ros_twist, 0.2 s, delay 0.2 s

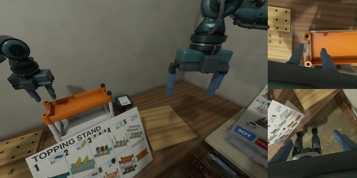R 383 -163 1264, 0 0 -100, 0 -100 0, 110. L 483 376 1170, 16 6 -99, 33 -94 0, 46. Base. Camera 119 0 1432, 86 1 -51, 1 -100 0

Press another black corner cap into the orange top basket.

right_twist: {linear: {x: 0.000, y: 0.000, z: 0.000}, angular: {x: 0.00, y: 0.00, z: 0.00}}
right_gripper: {position: 0.110}
left_twist: {linear: {x: -0.076, y: 0.218, z: -0.078}, angular: {x: -0.03, y: 0.00, z: 0.17}}
left_gripper: {position: 0.046}
cmd_vel: {linear: {x: 0.000, y: 0.000}, angular: {z: 0.00}}
